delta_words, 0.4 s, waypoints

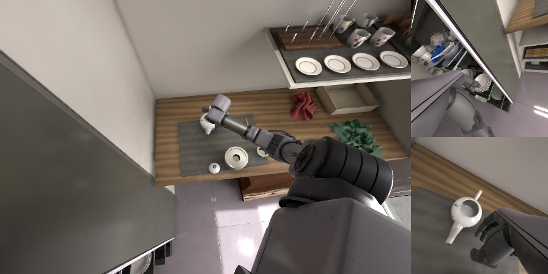R 66 826 493, -5 91 -40, 18 40 90, 25, tips 15 27 124, 22 68 125, 5 66 125, -11 40 66, -27 38 59. L -116 878 -320, 8 100 -4, 86 -9 -51, 96, tips 15 12 123, 26 -105 124, 5 -106 125, -16 -106 122, -40 -102 103. Base. Head -60 63. Camera 988, 0 89 45, 100 0 0

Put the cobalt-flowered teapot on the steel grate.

R left 43 down 11 away 59 tipnear 5 ccw 7 tipleft 2 close 1t499500500i500499500m500501501r500500500l500500500 L right 0t500500500 B500500500 E501500
